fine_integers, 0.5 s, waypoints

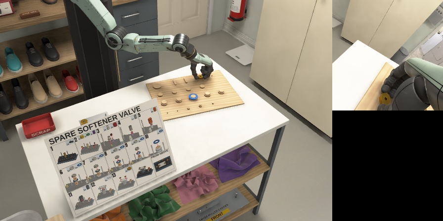R 99 672 27, 0 0 -100, -52 86 0, 25, tips 20 34 148, 31 78 150, 8 78 150, -14 52 68. Base. Camera 1536 791 1042, -73 -16 -66, -20 98 -1
9893,67178,2698,-8428,30263,-10,2490,2013,3390,14848,3120,7825,14955,768,7757,14998,-1360,5215,6774,0,0,0

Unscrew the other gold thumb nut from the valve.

11817,65814,6233,-6681,30690,0,3882,1976,2716,14850,3026,8546,14953,765,8561,14917,-1353,4821,7861,-2,-1,4
